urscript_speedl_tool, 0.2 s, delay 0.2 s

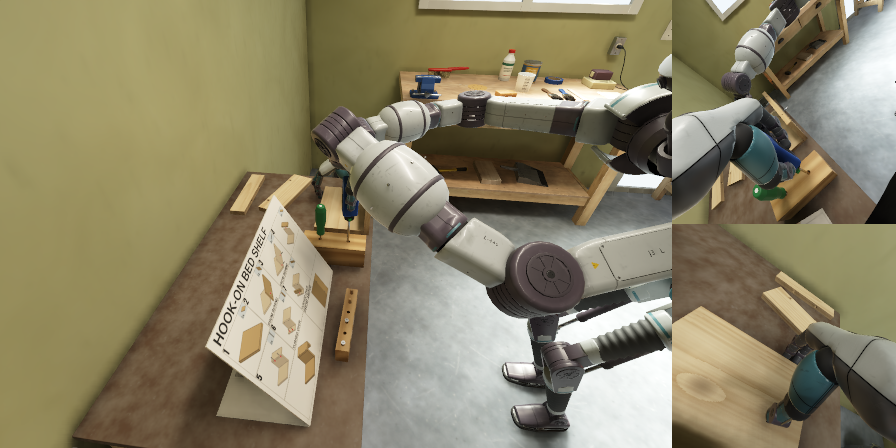R 2 699 1068, 13 99 -2, -98 13 12, 90, tips 21 3 153, 30 114 155, 6 114 154. L 55 502 735, -5 100 -2, -33 -3 -94, 28, tips 22 -33 153, 32 -78 153, 4 -86 154. Base. Camera 727, 1 62 78, 100 -1 0

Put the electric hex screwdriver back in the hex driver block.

speedl(in_tool([0.000, 0.000, 0.000, 0.00, 0.00, 0.00]), a=5) # right
rq_move(67) # right
set_thumb([0.000, 0.000, 0.000]) # right
set_index([0.000, -0.004, -0.006]) # right
set_middle([0.000, 0.000, 0.000]) # right
speedl(in_tool([0.001, 0.000, 0.015, 0.00, 0.00, 0.00]), a=5) # left
rq_move(227) # left
set_thumb([0.000, 0.000, 0.000]) # left
set_index([0.000, 0.000, 0.000]) # left
set_middle([0.000, 0.000, 0.000]) # left
set_base([0.000, 0.000, 0.00])
